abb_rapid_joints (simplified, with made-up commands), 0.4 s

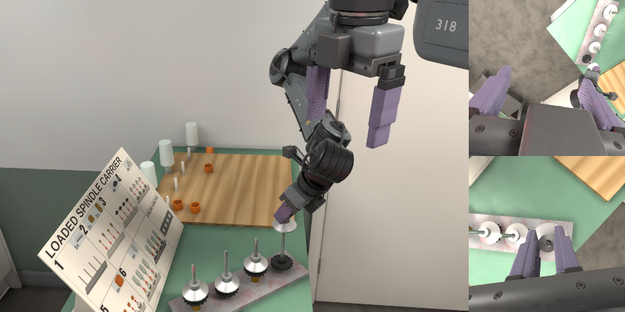R joints 8 45 -70 119 22 -106 -56, 266 -254 183, 12 -49 -86, -97 -23 0, 23. L joints 148 -1 -132 113 -30 39 -157, 392 -3 538, 0 0 -100, 0 -100 0, 94. Torso joints 741. Base. Camera 757 310 738, -47 -74 -47, -84 54 -1
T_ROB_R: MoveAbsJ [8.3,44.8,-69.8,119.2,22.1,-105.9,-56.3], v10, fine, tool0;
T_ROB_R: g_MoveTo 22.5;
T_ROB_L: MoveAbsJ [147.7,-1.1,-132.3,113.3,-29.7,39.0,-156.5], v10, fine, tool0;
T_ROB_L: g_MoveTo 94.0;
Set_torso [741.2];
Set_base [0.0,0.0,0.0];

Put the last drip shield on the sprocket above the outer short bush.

T_ROB_R: MoveAbsJ [7.9,44.6,-69.8,117.8,22.1,-104.6,-56.3], v30, fine, tool0;
T_ROB_R: g_MoveTo 12.4;
Set_base [0.1,0.2,0.0];
